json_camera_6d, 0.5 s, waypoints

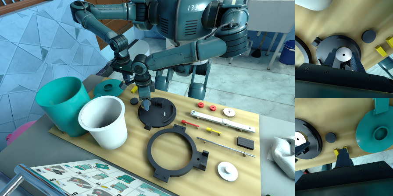R -100 -79 786, 9 71 70, -88 -28 39, 0. L -7 24 716, 9 72 69, -7 -69 72, 46. Base. Camera 583, -9 -71 -70
{"right": {"position": [-0.100, -0.079, 0.786], "rotation": [-0.471, 0.643, -0.603, -0.878, -0.276, 0.391], "gripper": 0.000}, "left": {"position": [-0.007, 0.024, 0.716], "rotation": [-0.994, 0.114, 0.007, -0.074, -0.690, 0.720], "gripper": 0.046}, "base": [0.000, 0.000, 0.000]}

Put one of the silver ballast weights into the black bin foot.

{"right": {"position": [-0.100, -0.079, 0.785], "rotation": [-0.472, 0.643, -0.603, -0.878, -0.277, 0.391], "gripper": 0.000}, "left": {"position": [-0.005, 0.028, 0.717], "rotation": [-0.994, 0.111, 0.005, -0.073, -0.689, 0.721], "gripper": 0.036}, "base": [0.000, 0.000, 0.000]}
